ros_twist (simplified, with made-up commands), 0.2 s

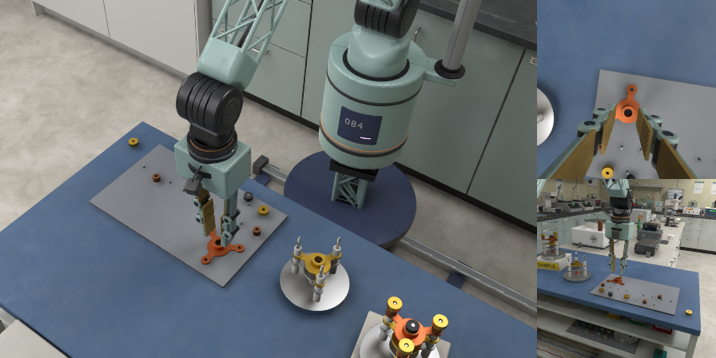R 828 -162 939, -1 2 -100, -24 -97 -1, 36. Base. Camera 1555 172 1939, -65 -21 -73, -34 94 4

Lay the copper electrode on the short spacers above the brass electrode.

twist: {linear: {x: -0.004, y: -0.005, z: -0.008}, angular: {x: 0.00, y: 0.01, z: -0.04}}
gripper: {position: 0.036}
cmd_vel: {linear: {x: 0.000, y: 0.000}, angular: {z: 0.00}}
